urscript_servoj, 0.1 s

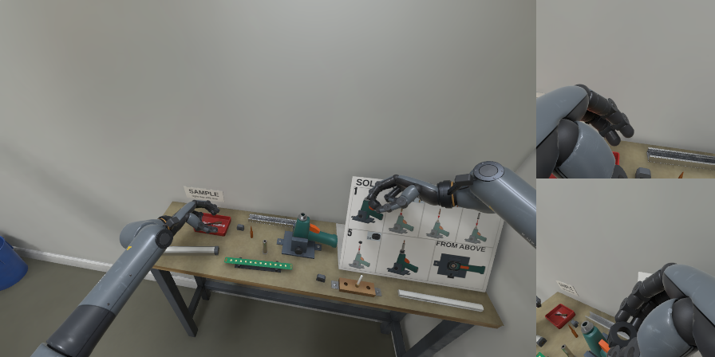R joints 38 59 -31 85 119 -56 6, 623 -185 264, -30 76 -58, 93 36 0, 23, tips 16 27 124, 25 67 124, 6 66 124, -14 43 56. L joints -3 33 -4 104 56 -35 32, 598 276 131, 32 -70 -64, -94 -31 -13, 51, tips 17 -12 124, 26 -78 125, 6 -80 125, -13 -40 67. Torso joints 702. Base. Camera 134 15 708, 76 14 -63, 18 -98 0
servoj([0.6663, 1.0381, -0.5481, 1.4813, 2.0833, -0.9778, 0.0990]) # right
rq_move(195) # right
set_thumb([0.016, 0.027, 0.124]) # right
set_index([0.025, 0.067, 0.124]) # right
set_middle([0.006, 0.066, 0.124]) # right
set_ring([-0.014, 0.043, 0.056]) # right
servoj([-0.0505, 0.5732, -0.0758, 1.8066, 0.9725, -0.6056, 0.5553]) # left
rq_move(121) # left
set_thumb([0.017, -0.012, 0.124]) # left
set_index([0.026, -0.078, 0.125]) # left
set_middle([0.006, -0.080, 0.125]) # left
set_ring([-0.013, -0.040, 0.067]) # left
set_torso([0.702])
set_base([0.000, 0.000, 0.0000])

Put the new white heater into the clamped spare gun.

rq_move(235) # right
set_thumb([0.018, 0.042, 0.120]) # right
set_index([0.025, 0.059, 0.122]) # right
set_middle([0.006, 0.058, 0.120]) # right
set_ring([-0.013, 0.043, 0.056]) # right
servoj([-0.0476, 0.6121, -0.1891, 1.9022, 0.9507, -0.6305, 0.4396]) # left
rq_move(168) # left
set_thumb([0.017, -0.022, 0.124]) # left
set_index([0.026, -0.071, 0.125]) # left
set_middle([0.006, -0.069, 0.125]) # left
set_base([0.000, 0.000, -0.0003])
